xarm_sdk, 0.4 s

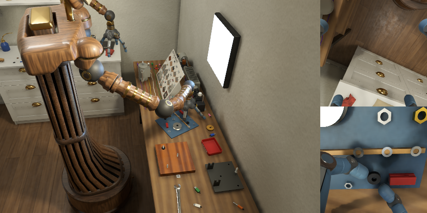R 725 -144 833, 0 0 -100, 55 84 0, 31, tips 0 -26 163, 146 0 158, 0 26 163, -144 0 160. L 330 529 1127, 0 0 -100, -49 -87 0, 195, tips 0 110 179, 110 0 179, 0 -110 179, -110 0 179. Base. Camera 18 -1461 2166, 27 72 -64, 94 -33 2
right.set_servo_cartesian([725.4, -143.5, 833.3, -179.8, -0.1, 146.9])
right.set_gripper_position(137)
right.move_thumb(0.0, -25.5, 162.7)
right.move_index(145.5, 0.0, 157.8)
right.move_middle(-0.1, 25.6, 163.0)
right.move_ring(-143.6, 0.0, 159.8)
left.set_servo_cartesian([329.9, 529.3, 1126.6, 179.7, -0.1, -29.0])
left.set_gripper_position(850)
left.move_thumb(0.0, 109.7, 178.8)
left.move_index(109.8, 0.0, 178.8)
left.move_middle(0.0, -109.8, 178.8)
left.move_ring(-109.8, 0.0, 178.8)
base.move(0.0, 0.0, 0.0)

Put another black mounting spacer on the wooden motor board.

right.set_servo_cartesian([725.4, -143.3, 826.2, -179.9, 0.0, 146.9])
right.set_gripper_position(133)
right.move_thumb(0.0, -24.4, 163.0)
right.move_index(145.4, 0.0, 158.0)
right.move_middle(0.0, 24.4, 163.1)
right.move_ring(-147.2, 0.0, 156.3)
left.set_servo_cartesian([329.5, 529.4, 1126.6, 179.8, 0.0, -29.0])
